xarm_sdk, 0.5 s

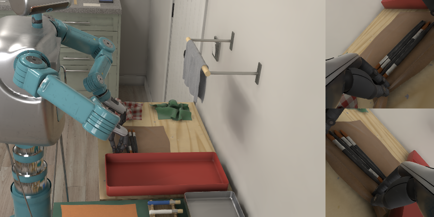R 360 -131 27, -4 -1 -100, 100 8 -4, 0, tips 14 40 126, 19 52 126, 5 49 126. L 366 52 26, -4 0 -100, -100 7 4, 0, tips 15 -41 126, 24 -51 126, 5 -50 125. Base. Camera 262 -1662 1019, 15 87 -46, 99 -14 8
right.set_servo_cartesian([360.1, -131.0, 26.8, -177.6, 0.2, 94.8])
right.set_gripper_position(0)
right.move_thumb(14.0, 39.7, 125.6)
right.move_index(18.9, 51.8, 125.9)
right.move_middle(4.7, 49.1, 125.9)
left.set_servo_cartesian([365.7, 52.0, 26.0, 177.7, 0.1, -93.9])
left.set_gripper_position(0)
left.move_thumb(15.3, -40.9, 125.6)
left.move_index(23.8, -50.9, 125.9)
left.move_middle(4.5, -50.0, 125.3)
base.move(0.0, 0.0, 0.0)

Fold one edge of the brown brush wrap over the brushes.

right.set_servo_cartesian([375.8, -132.5, 46.0, -170.0, 0.2, 94.2])
right.set_gripper_position(4)
right.move_thumb(17.7, 65.0, 115.7)
right.move_index(19.5, 35.4, 119.0)
right.move_middle(5.0, 41.2, 121.6)
left.set_servo_cartesian([378.0, 53.6, 43.2, 169.9, 0.1, -92.9])
left.set_gripper_position(1)
left.move_thumb(17.2, -64.1, 116.6)
left.move_index(19.7, -36.6, 119.7)
left.move_middle(4.1, -44.3, 121.8)
base.move(0.0, 0.1, 0.0)
